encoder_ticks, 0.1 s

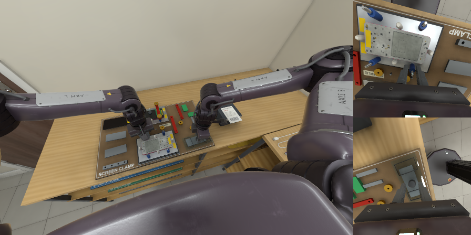R joints 105 52 -124 124 -66 -5 81, 368 -209 63, 0 0 -100, -98 20 0, 34. L joints 98 20 -116 98 -66 4 -5, 450 61 56, 0 0 -100, -13 99 0, 21. Torso joints 775. Base. Camera 127 -21 627, 57 -16 -81, -27 -96 0
3238,2637,635,3462,1296,1990,2965,34,3160,2272,730,3164,1297,2090,1992,21,775,0,0,2048

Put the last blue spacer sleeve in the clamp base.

3238,2637,635,3462,1296,1990,2965,34,3159,2274,730,3166,1298,2089,1991,24,775,0,0,2048
